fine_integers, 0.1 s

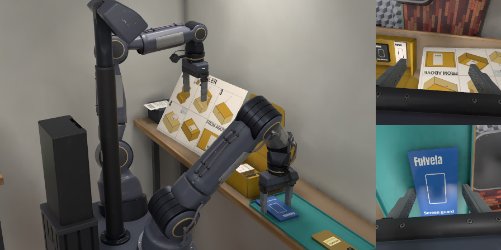R 468 -132 20, 0 0 -100, -100 4 0, 82. L 426 303 277, 0 0 -100, 0 100 0, 110. Base. Camera -553 -1352 939, 46 80 -38, 87 -50 -1
46807,-13167,1987,-21751,22622,-20,8241,42600,30304,27685,3,-31399,4,11000,0,0,0

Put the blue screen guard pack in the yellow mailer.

46869,-13185,1914,-21742,22618,-25,6241,42601,30308,27683,2,-31409,-1,11000,3,-26,-1
